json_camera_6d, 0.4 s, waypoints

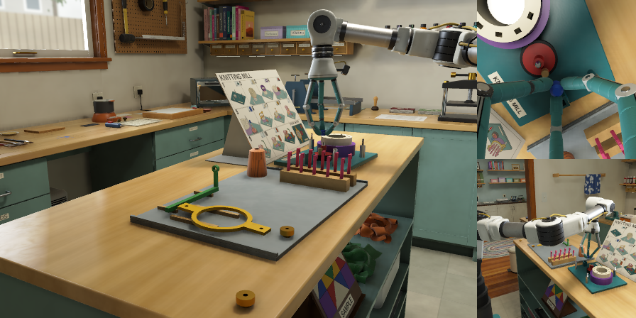R 241 -79 1244, 4 99 17, -7 17 -98, 11, tips 0 -11 199, 10 6 199, -11 6 199. Camera 311, -1 -97 -23
{"arm": {"position": [0.241, -0.079, 1.244], "rotation": [0.997, -0.027, -0.078, -0.073, 0.169, -0.983], "gripper": 0.011, "thumb": [0.000, -0.011, 0.199], "index": [0.010, 0.006, 0.199], "middle": [-0.011, 0.006, 0.199]}}

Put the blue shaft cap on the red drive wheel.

{"arm": {"position": [0.249, -0.070, 1.277], "rotation": [0.997, -0.025, -0.069, -0.064, 0.175, -0.983], "gripper": 0.000, "thumb": [0.000, -0.003, 0.196], "index": [-0.002, -0.001, 0.194], "middle": [0.000, -0.001, 0.195]}}
